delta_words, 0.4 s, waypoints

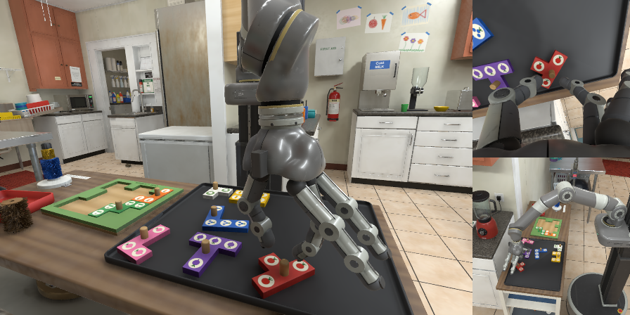R 66 218 322, 4 100 -3, 78 -4 -62, 32, tips 0 -29 176, 30 124 157, 0 26 178, -30 125 157. Base. Camera 292, -1 25 97, 100 3 0

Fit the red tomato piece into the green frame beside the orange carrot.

R right 2 down 6 near 2 tipaway 0 open 1t500499500i500500500m500500500r500500500 B500500500
